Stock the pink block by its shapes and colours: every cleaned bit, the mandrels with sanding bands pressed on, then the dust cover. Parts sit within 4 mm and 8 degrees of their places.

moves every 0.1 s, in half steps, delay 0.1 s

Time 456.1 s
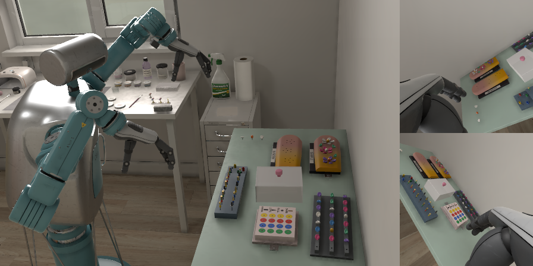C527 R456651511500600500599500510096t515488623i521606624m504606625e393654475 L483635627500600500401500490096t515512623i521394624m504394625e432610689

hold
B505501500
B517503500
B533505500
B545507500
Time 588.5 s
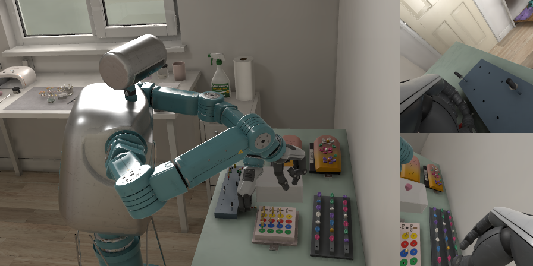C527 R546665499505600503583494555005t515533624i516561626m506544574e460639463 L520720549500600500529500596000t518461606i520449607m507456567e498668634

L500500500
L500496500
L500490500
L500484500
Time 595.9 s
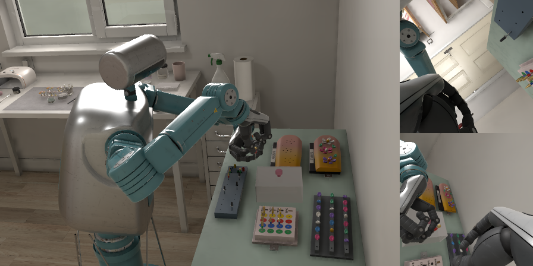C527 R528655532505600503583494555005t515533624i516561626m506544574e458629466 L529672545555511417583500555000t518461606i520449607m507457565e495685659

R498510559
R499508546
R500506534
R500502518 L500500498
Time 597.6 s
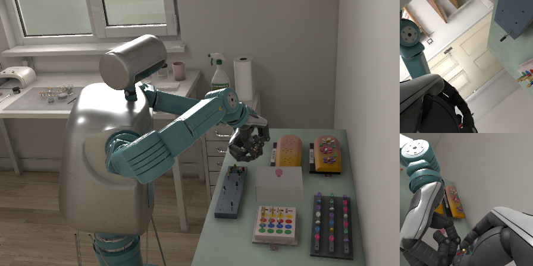C527 R529665547505600503583494555001t515535625i516559626m506544574e465623472 L529672545555511417584500555000t518461606i520449608m507456564e495685659

Rt500500499i501494500
Rt500499500i501494500
Rt501505498i501496498m500500499
Rt500505499i500498499
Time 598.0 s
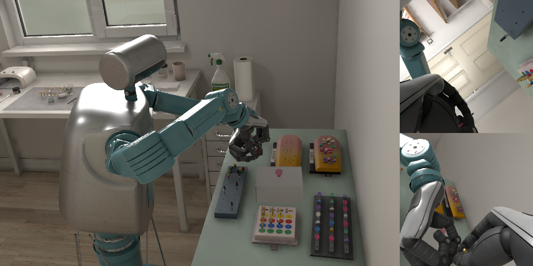C527 R529666547505600503583494555000t515536624i516554626m506544574e465623472 L529672545555511417584500555000t519461606i520449608m507456564e495685659

Rt500503499i499501500
Rt500501500i499503501m500500501
Rt500499500i499504501m500500501
Rt500498500i499505501
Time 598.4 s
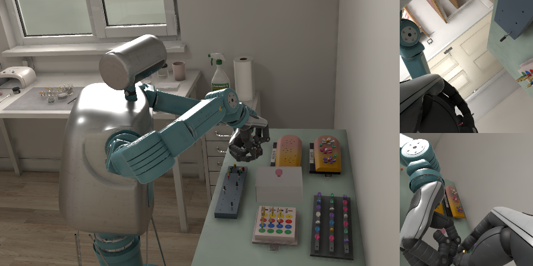C527 R529666547505600503583494555000t515536625i516554626m506544573e465623472 L529672545555511417584500555000t518461606i520449608m507456564e495685659

Rt500497500
Rt500495500i499509500
Rt501497500i499510500
Rt501500500i500505499
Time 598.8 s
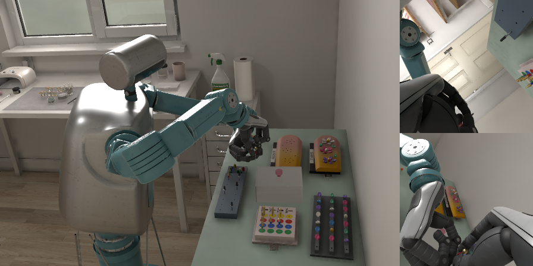C527 R529666547505600503583494555004t514532625i516559627m506544574e465623472 L529672545555511417583500555000t519461606i520449608m507456564e495685659

Ri500501499
hold
R500502500
R502504498t500504500i500496500
Rt500506500i501494500
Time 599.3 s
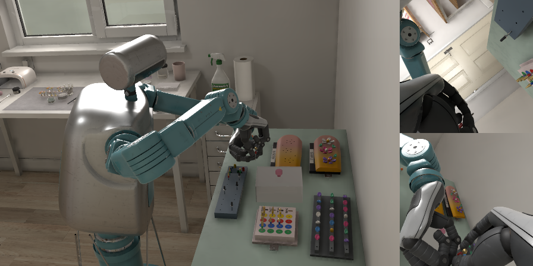C527 R529666547505600503583494555005t515533625i516561626m506544574e465623472 L529672545555511417584500555000t519461606i520449608m507456564e495685659

Rt500506500i501494500
Rt500506500i501493500
Rt500501499
Rt500504498i500496498m500500499
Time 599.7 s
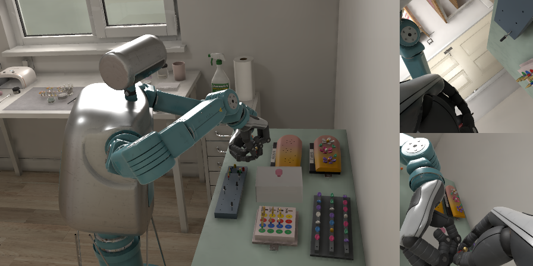C527 R529666546505600503583494555000t515538625i516556626m506544574e465623472 L529672545555511417583500555000t519461606i520449608m507456564e495685659

Rm500500497
Rt501508498i501495498
Rt500507499m500500497
Rm500500498 Lt500498499
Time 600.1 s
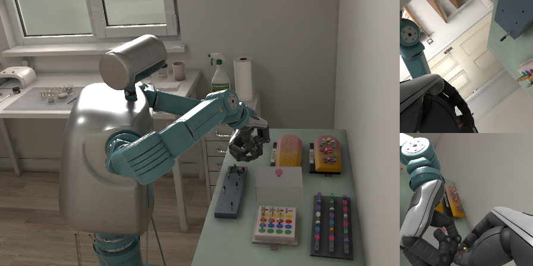C527 R529666546505600503583494555000t515538624i516554625m506544572e465623472 L529671545555511417583500555000t519461606i520449608m507456564e495685659

Lt500499500i500501500
Lt500501500i500499500
Lt500502500i500498500
Lt500503500i500497500
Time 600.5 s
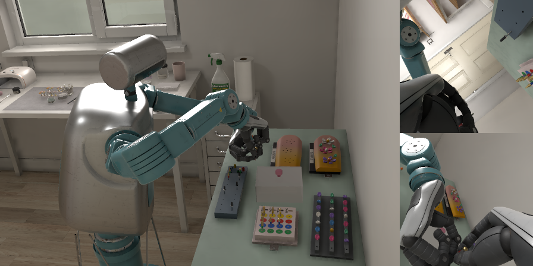C527 R529666546505600503583494555000t515539625i516555626m506544570e465623472 L529672545555511417584500555000t519461607i519449608m507456564e495685659

Lt500503500i500497500
Lt500506501i499493500m500500502
Lt500507501i499491500m500501505
Lt499505500m500501507
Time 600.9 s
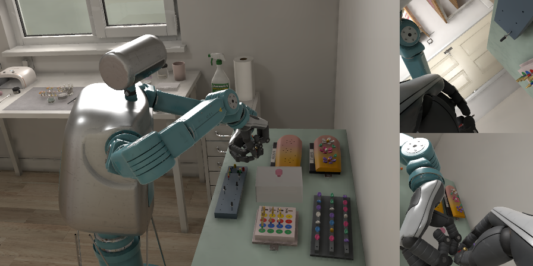C527 R529666546505600503583494555000t515539625i516555626m506544570e465623472 L529672545555511417584500555000t518465607i519445608m507456564e495685659

Lt499502499i499496500m500501507
hold
Lm500500503
L500500502
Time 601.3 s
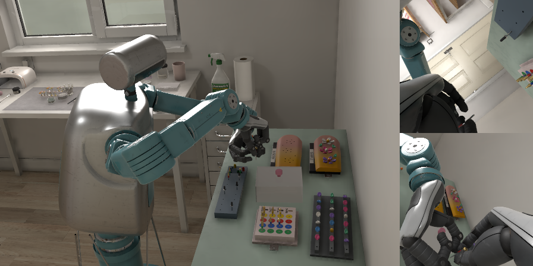C527 R529666546505600503583494555000t515539625i516555626m506544570e465623472 L529672545555511417584500555007t518469606i518437608m507457573e495685659

L497500506
L493500511
L488502517
Rt502506498m500500499 L483502526e495498533
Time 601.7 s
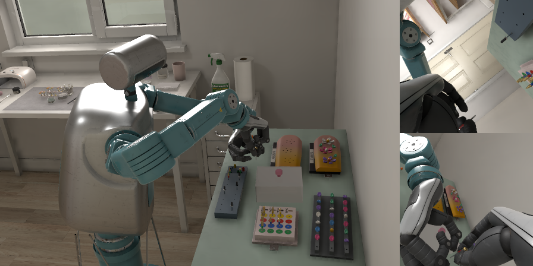C527 R529666546505600503583494555000t515539625i516555626m506544570e465623472 L528672547555511417583500555007t518469606i518437608m507457574e495685662

L476498535e495496543
L472496541e491498549
L474496539
L479496532
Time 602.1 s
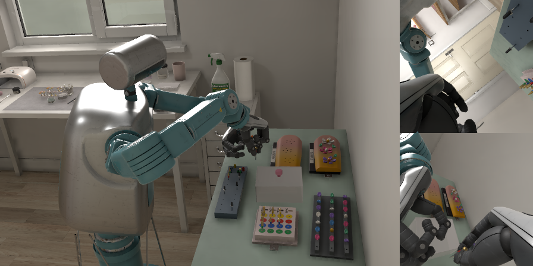C527 R529666546505600503583494555000t516539625i516555626m506544569e465623472 L523671553555511417583500555007t518469606i518437608m507457574e494685669

L490498517
hold
R500500500
hold
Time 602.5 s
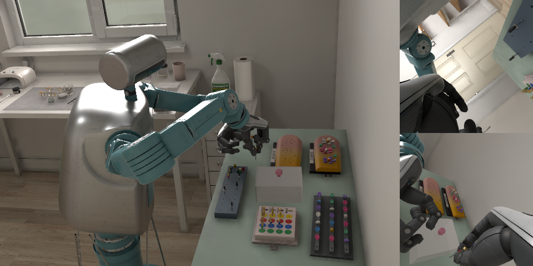C527 R529666546505600503583494555000t516539625i516555626m506544569e465623472 L521671557555511417583500555007t518469606i518437608m507457574e492685674

hold
R502504496
R505510489
R512520477500504500500
R518530464500508500500
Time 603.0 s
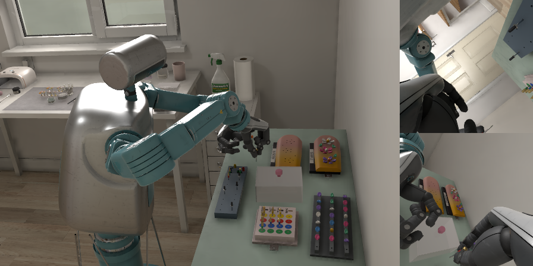C527 R530668544505600503584494554000t516539625i516555626m506544569e465625471 L521671557555511417584500555007t518469606i518437608m507457574e492685673

R525542449500516500500
R532552438500524500500
R533556434500526500500e494546481
R533558434500528500500
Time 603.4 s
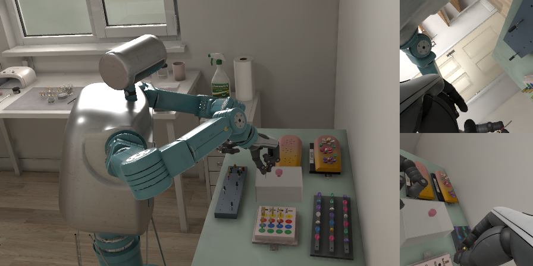C527 R536677533505600503590494543000t516539625i516555626m506544569e463631468 L521671557555511417584500555007t518469606i518437608m507457574e492685673

R530568442500528500500
R523574455500526500500
R513574472498518500500
R507566487
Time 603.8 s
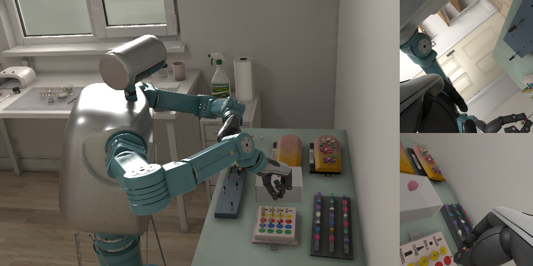C527 R541692522505600502597495525000t516539625i516555626m506544569e463639465 L521671557555511417583500555007t518469606i518437608m507457574e493685674

R502550496500502498500
R500534498
R500520500
R500510500
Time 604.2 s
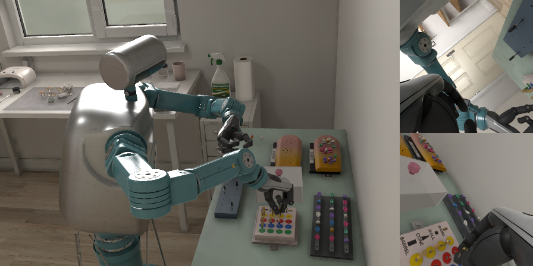C527 R542702521506600502597494523000t516539625i516555626m506544569e464642464 L521671557555511417583500555007t518469606i518437608m507457574e493685674

hold
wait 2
R500500502
R500504502
R502506502
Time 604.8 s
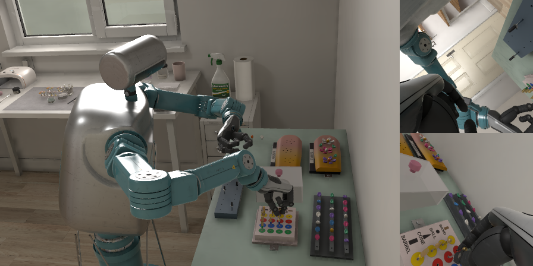C527 R542703521506600502597494523000t516539625i516555626m506544569e464642464 L521671557555511417584500555007t518469606i518437608m507457574e493685673

R502506502
R502504500
R504504500
R504506500
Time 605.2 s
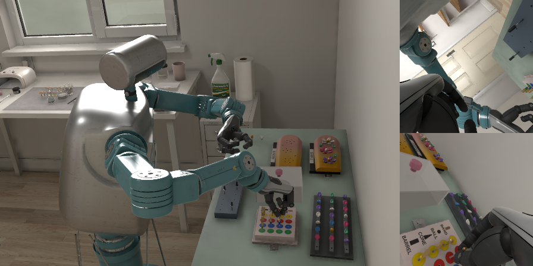C527 R542704522506600502597494523000t516539625i516555626m506544569e465642465 L521671557555511417584500555007t518469606i518437608m507457574e493685673

R502506500
hold
hold
hold
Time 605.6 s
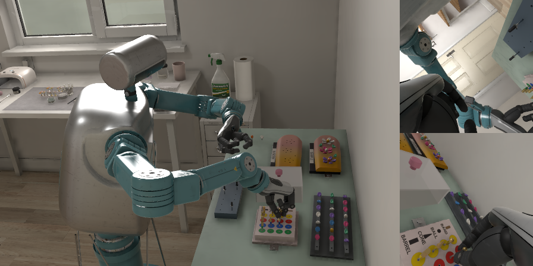C527 R543705521506600501597494523000t516539625i516555626m506544569e465642465 L521671557555511417584500555007t518469606i518437608m507457574e493685673

R498506500
R498510502
R498512502
R498512502t500504499i500495499
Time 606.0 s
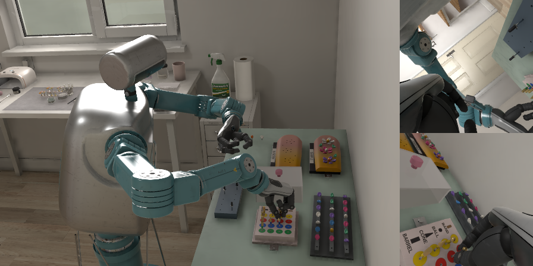C527 R543706522506600502597494523000t516539625i516555626m506544569e465642465 L521671557555511417584500555007t518469606i518437608m507457574e493685673

R500508502t500501500i500498500
R500504502t500499500i500501500
Rt500499500
Rt500498499i500502499
